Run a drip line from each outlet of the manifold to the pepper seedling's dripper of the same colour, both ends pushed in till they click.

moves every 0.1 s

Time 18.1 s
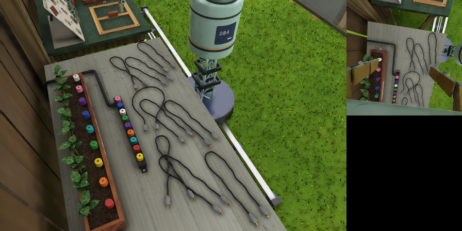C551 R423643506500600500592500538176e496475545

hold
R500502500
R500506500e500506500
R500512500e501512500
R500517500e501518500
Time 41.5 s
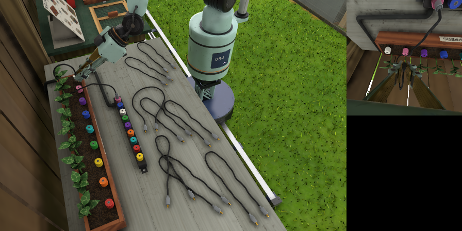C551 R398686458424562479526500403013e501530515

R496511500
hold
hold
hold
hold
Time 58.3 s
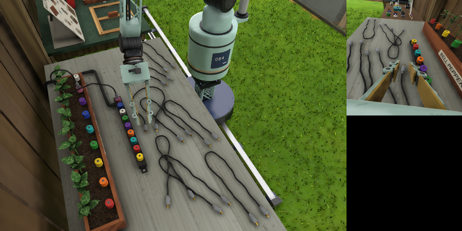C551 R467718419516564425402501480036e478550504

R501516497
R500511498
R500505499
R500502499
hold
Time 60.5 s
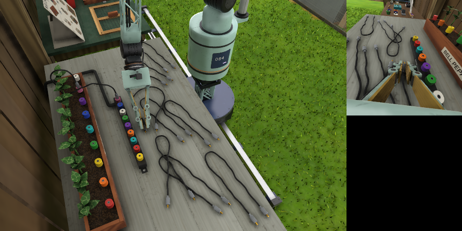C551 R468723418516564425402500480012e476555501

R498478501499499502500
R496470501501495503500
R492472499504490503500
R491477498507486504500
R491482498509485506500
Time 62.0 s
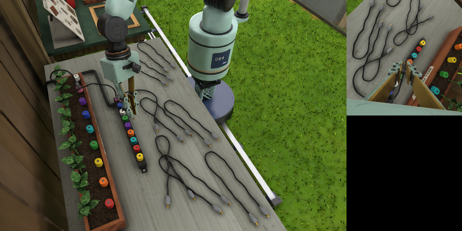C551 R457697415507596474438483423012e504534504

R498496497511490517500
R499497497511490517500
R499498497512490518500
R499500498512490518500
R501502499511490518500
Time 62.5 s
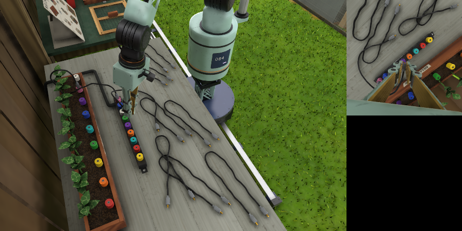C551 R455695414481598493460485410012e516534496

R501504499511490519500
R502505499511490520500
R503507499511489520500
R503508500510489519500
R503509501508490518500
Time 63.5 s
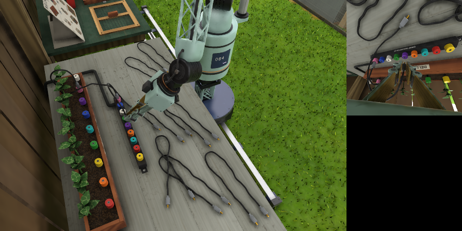C551 R456703413435576504493499400012e532544476

hold
hold
hold
hold
R500506500501500499500
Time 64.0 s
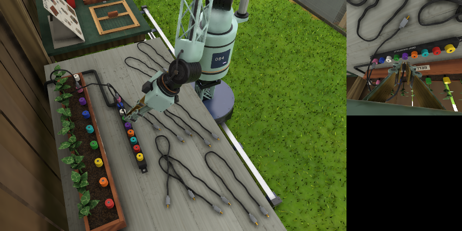C551 R456704413436576504493500400012e532544476

R500512500
R500513500
R501509501
R500507500
R500507500
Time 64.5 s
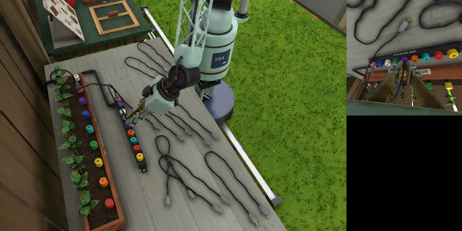C551 R456710413436577505493500400012e531547473

R500508500
R500509500
R500511500
R500512500
R500511501
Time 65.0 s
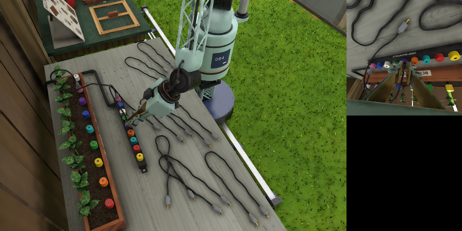C551 R456712413435576505493500400012e531549471

hold
R500505501
R500501501
R500499501
R500498501
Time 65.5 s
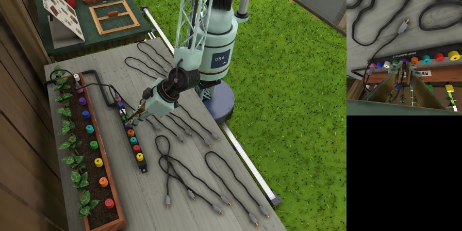C551 R456712413436577504493500400012e530549472

hold
hold
hold
R500500500500500500500
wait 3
R500500500500500500514
hold
hold
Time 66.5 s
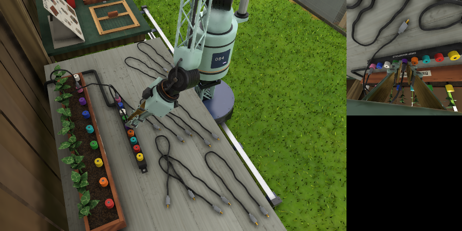C551 R456712413436577504493500400024e530549472

hold
hold
hold
R503496500
R511487501500499501500
R519477501499499500500
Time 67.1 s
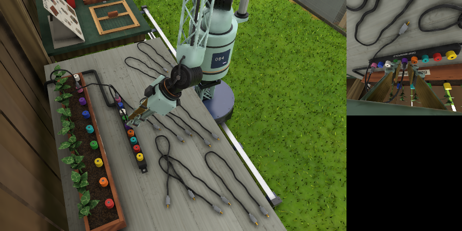C551 R459708413436577503494500400027e532547474

R526471501499500496500
R525472502499503492500
R520478502499506487500
R514485501499508484500
R510490501499508482500
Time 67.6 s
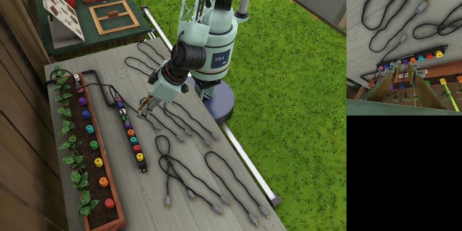C551 R470696414452587505486498401027e536536485

R510491502498508481500
R508493502497507480500
R508495502496507479500
R506498503496507478500
R505500503495506478500
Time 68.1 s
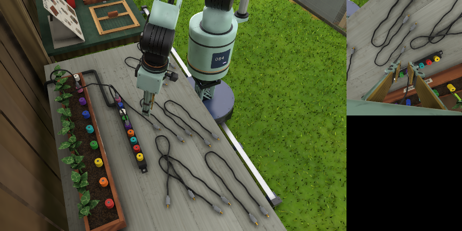C551 R475693415486599504473500404027e526533493

R505503503493506477500
R504505503492507476515
R502508504491508476500
R502510504490508476500
R502512504489508475500
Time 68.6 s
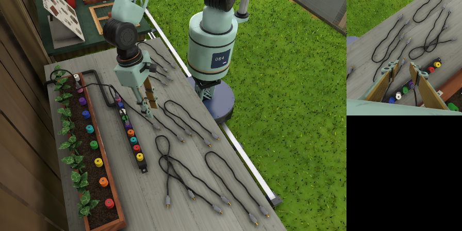C551 R477697418526596487460499408042e508535499

R501516504487509475500
R500518504486510475500
R500520504485511476500
R500526503486512478500
R501528503488511481500
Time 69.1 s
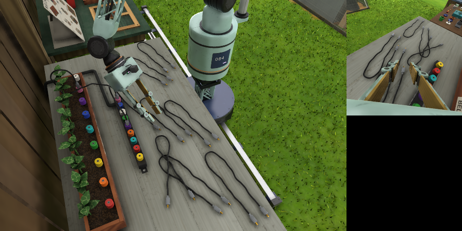C551 R478708420556572458442498418042e483549501

R502529500493508487500
R502526499497504493500
R502518499500501497500
R501510500
R501504500
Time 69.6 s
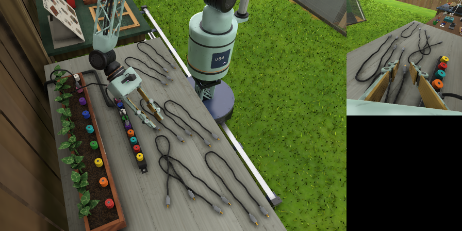C551 R479718419560564453438500421042e471561498

hold
hold
hold
R497502499500500500493
R494503498
R496506498
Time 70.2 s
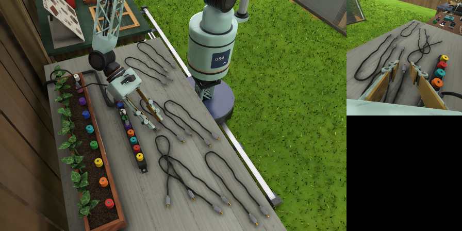C551 R478719419560565453438500422037e471562498

R500509498
R501510498
R501509499
R501505500
R501503500
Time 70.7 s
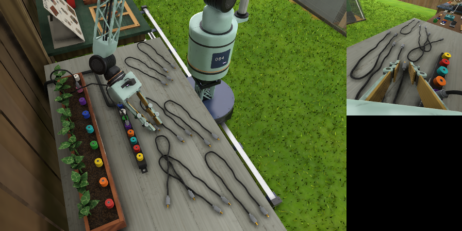C551 R478724418560564453438500421035e469565496

hold
hold
hold
R500500500500499500465
hold
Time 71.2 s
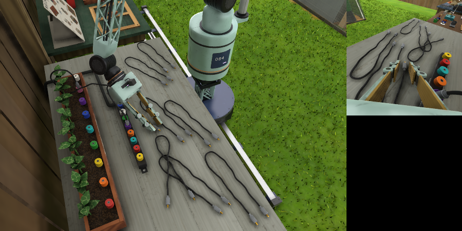C551 R478724418560564453438500421035e469565496

hold
hold
hold
hold
hold
hold
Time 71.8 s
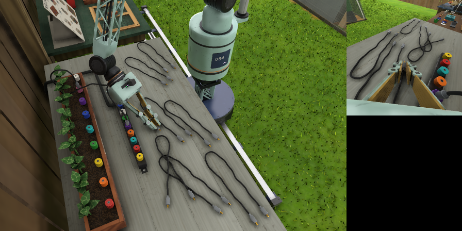C551 R478724418560564453439500421013e469565496

R498486500499500501500
R496471501498500503500
R491458503499497509500
R485453503501494515500
R481454504505490521500
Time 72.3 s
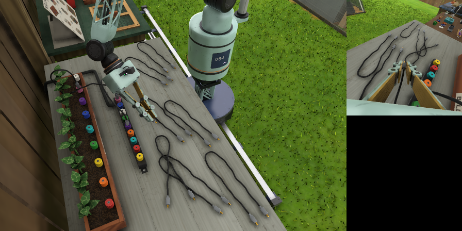C551 R474707419554571454442491419013e479550503

R478458503507489525500
R473462503508489527500
R469465505508489529500
R465469507507490530500
R461472509507491530500
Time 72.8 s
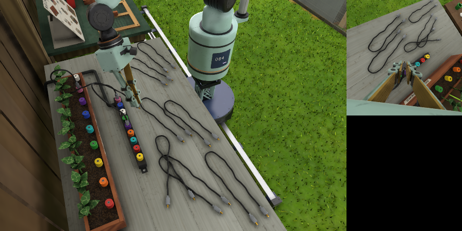C551 R459687423521594473468480407013e502531512

R457476511507492529500
R456480511507493527500
R455484511506494525500
R454489511506494524500
R455493511506493523500
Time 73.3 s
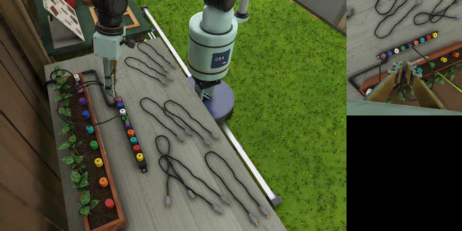C551 R435677430481597483491481402013e512524516

R456497511506492521500
R458501511505492519500
R461505510505491517500
R466508509505491516500
R470511508506491514500
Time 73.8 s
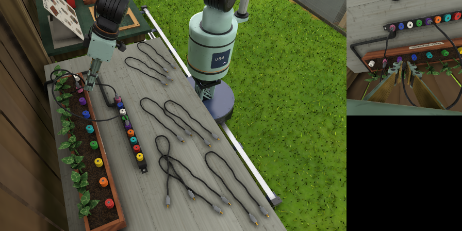C551 R414678436454588487512491401013e509525515

R474514506505493510500
R479519505504496506500
R485519504503498503500
R493514502
R498508500
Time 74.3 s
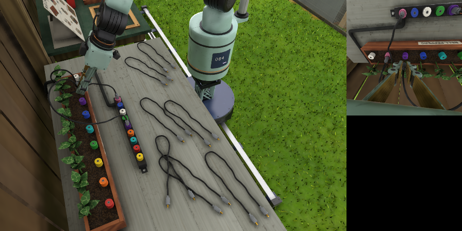C551 R404686438447584489520500402013e503531510

hold
hold
R500501500
R499506501501499500500
R499511501
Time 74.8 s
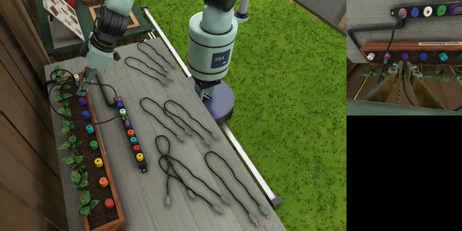C551 R404688438447584489521500402013e502532509

R500512500
R500509500
R500506500
R500505500
R500504500
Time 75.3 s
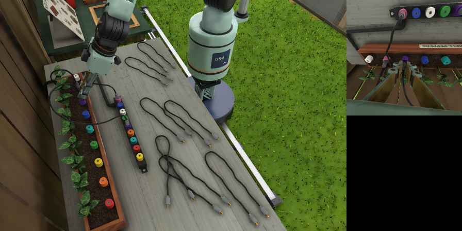C551 R404693438447584489521500402013e501534507

R500504501
hold
hold
hold
hold
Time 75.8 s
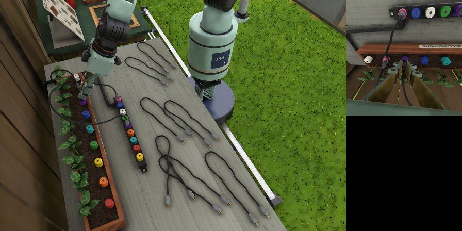C551 R404693438447584489521500402013e500534507

R500505501
R500508501
R500510501
R500511501
hold
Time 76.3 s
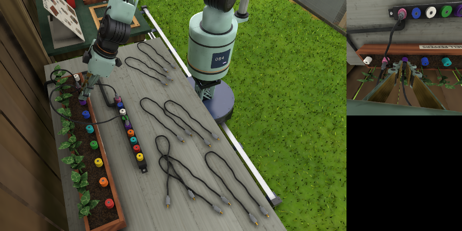C551 R404695438446583488521500402013e500535506

R500507501
R500504501
R500501501
R500499501
R500498501
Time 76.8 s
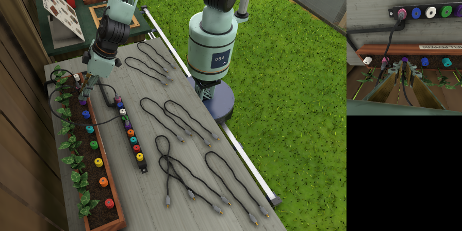C551 R404695438447584489521500402013e500535506

hold
hold
hold
hold
hold
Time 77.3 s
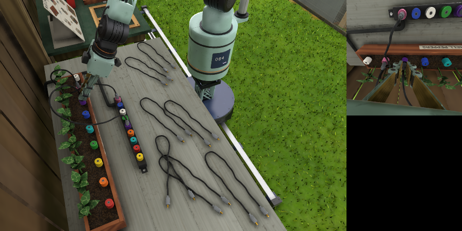C551 R404695438447584489521500402013e500535506

hold
R500500500500500500500
hold
hold
hold
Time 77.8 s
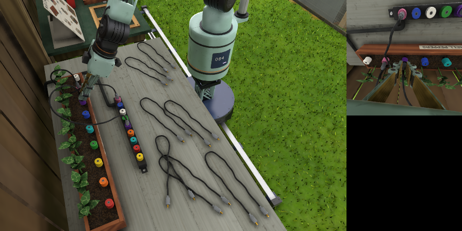C551 R404695438447584489521500402013e499535506

R500500500500500500513
hold
hold
hold
R502497501
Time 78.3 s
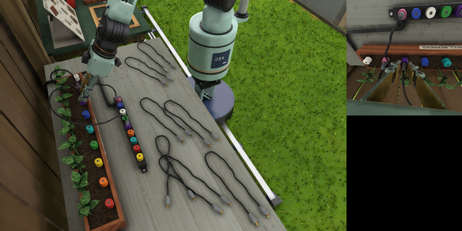C551 R404695438447584489521500402027e499535506

R510487503500500501500
R520476504499499501500
R531467505499497501500
R539465504499496501500
R547466502499495500500
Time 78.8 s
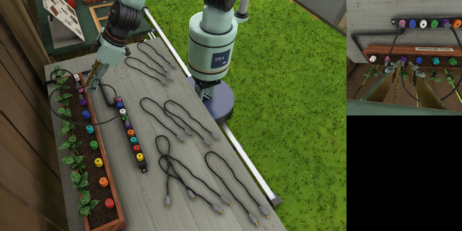C551 R417682440446582485525499403027e512524515

R552470498499494500500
R555476495500494499500
R557482492500495497500
R554490489498499493500
R550495487497503490500
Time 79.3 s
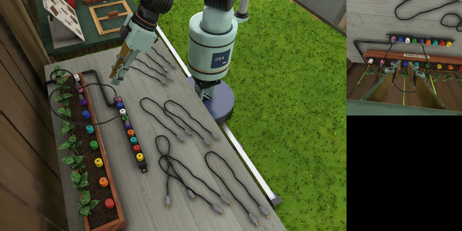C551 R446669436449583478533495406027e531514525

R544500486497506487500
R539504486496508485500
R535506485496510483500
R534508485496510483500
R534510485497509482500
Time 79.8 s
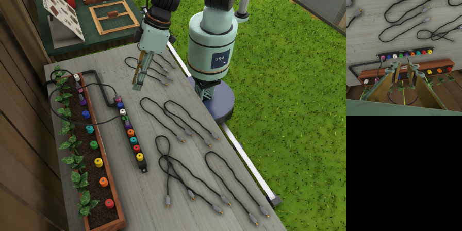C551 R467670428466592478514482403027e536513524

R532512485497509481516
R530514484497510480500
R529516484497510479500
R528517484496510477500
R526519484496511476500
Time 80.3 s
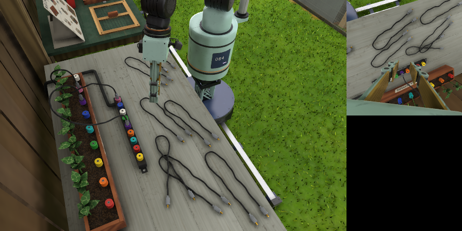C551 R484678420495597477487477404043e530518517

R523520485496511475500
R521522485495511474500
R519523487494512473500
R518524487493513472500
R515525489492515471500
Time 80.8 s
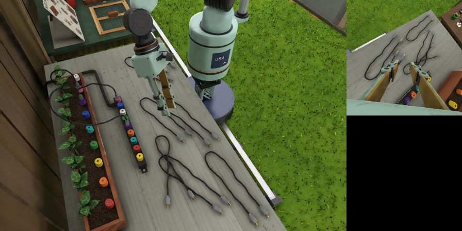C551 R496690412531589467456482412043e514528507

R513527490492515471500
R511528491492515473500
R509529491493514478500
R508529492496509485500
R506527494499504491500
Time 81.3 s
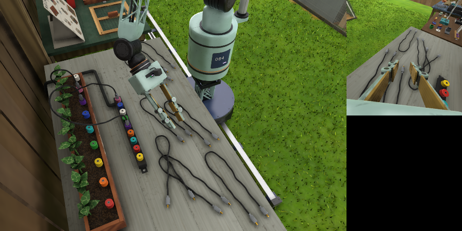C551 R502705407553567448431497427043e494545496

R504520496
R501510499
R501504500500500499500
hold
hold
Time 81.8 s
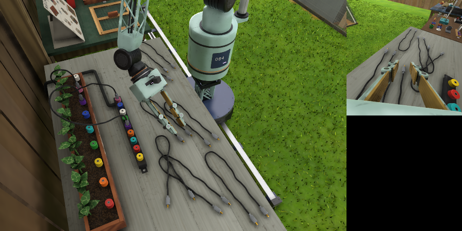C551 R503711406556564447431501428043e490551492

R502510495500501501493
R504522491
R505525491
R504521495
R503516498499501501500
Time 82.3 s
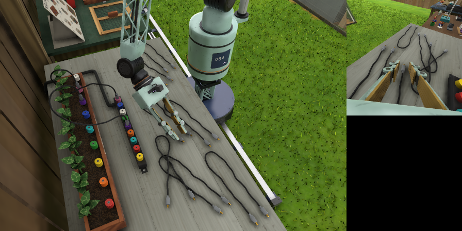C551 R505720403555564447430500428036e488558485

R501511499
R500505500
R500502500
hold
R500500500500500500464
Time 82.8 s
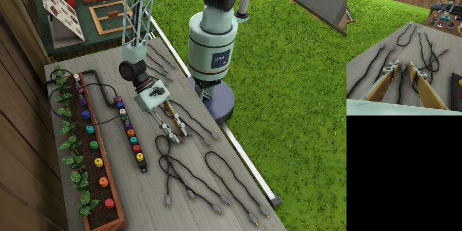C551 R505723403554564446430499429036e488560484

hold
hold
hold
hold
hold
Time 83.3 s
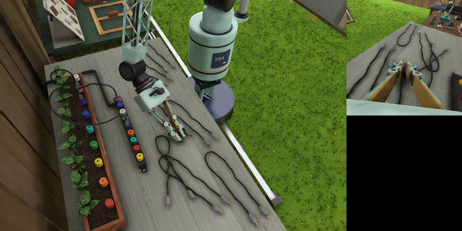C551 R505723403554564446430499429012e488560484

hold
hold
R498489500499500501500
R495477500499500503500
R489469499501496506500
R483469497504492510500
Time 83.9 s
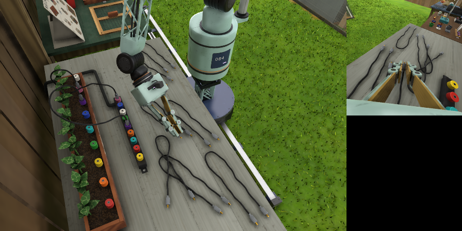C551 R502713402552568448433495426012e491553489

R480474495507489513500
R481478494508488516500
R481482493509489518500
R481482493510490519500
R479484493510492521500
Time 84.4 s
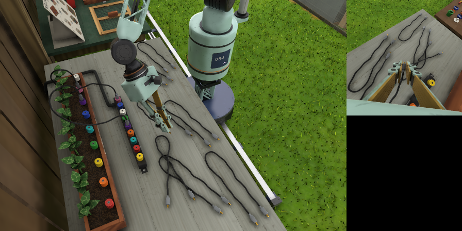C551 R491702400538588471452491413012e503543492

R479486493509492521500
R480487493509493522500
R479490493509494522500
R480491494509494522500
R480493494508495522500
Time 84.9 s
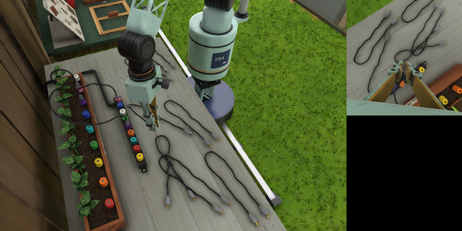C551 R480696397506599489467492406012e516539489

R482495494508495523500
R482497495508495523500
R483500495507495524500
R484501495507495524500
R486503495507494524500
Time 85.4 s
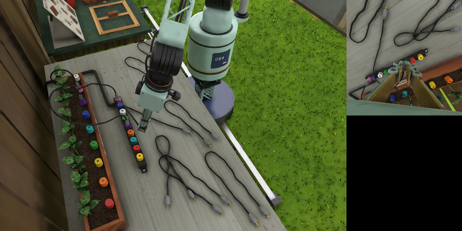C551 R470695395468595501479494402012e528541481

R488506496507494523500
R490508497505493522500
R492508498504493520500
R493510498504494516500
R494513497503496512500
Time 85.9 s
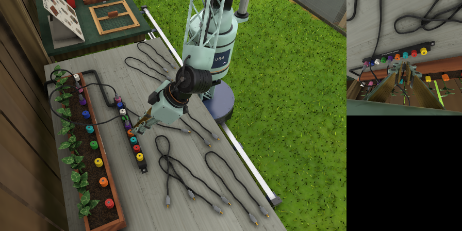C551 R465700394439579504492499400012e537548471

R495512498502498507500
R498509500
hold
R500501500
hold
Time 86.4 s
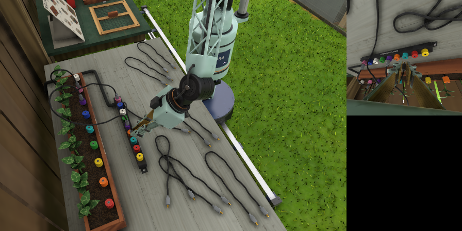C551 R464703394435576504493500400012e538551467

hold
R500507500
R500514500501500499500
R499515499
R500510500
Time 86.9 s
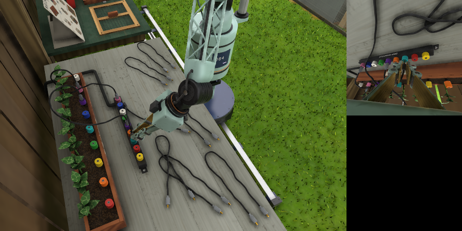C551 R464708394436577505493501400012e537554465

R500507500
R500507500
R500508500
R500509500
R500511500
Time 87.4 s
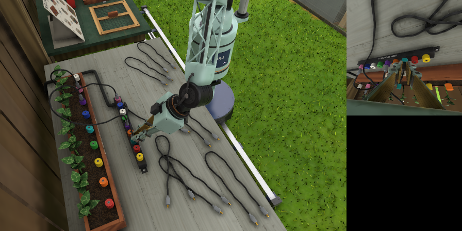C551 R464711394435576505493500400012e537556463

R500513500
hold
hold
R499505501
R499502501
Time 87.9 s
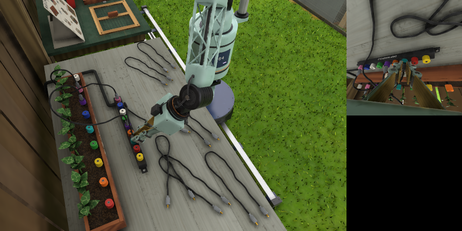C551 R464712393435576505493500400012e537557463

R500500501
R500499501
hold
hold
hold
R500499501500501500514
